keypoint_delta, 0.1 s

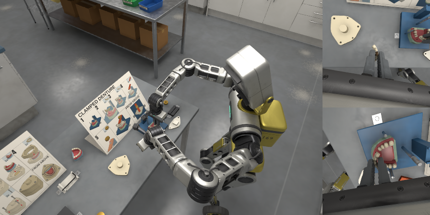R -35 1006 714, 1 100 -1, -82 2 58, 9. L -93 914 525, -30 91 30, 70 0 71, 8. Base. Camera 1087, -1 77 64, 100 1 0

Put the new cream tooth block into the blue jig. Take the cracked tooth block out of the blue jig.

R500506500492500505508500495 L500500500495500495505500506 B500500500
